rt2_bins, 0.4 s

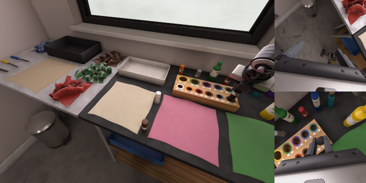R 403 -491 104, 28 -41 -87, -83 -56 0, 23. L 294 441 208, 25 5 -97, 17 -99 0, 110. Base. Head -8 45. Camera 121 -11 438, 70 -10 -71, -14 -99 0

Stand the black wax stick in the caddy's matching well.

0 128 128 115 127 128 128 209 128 128 128 128 128 128 0 128 128 128 128 128
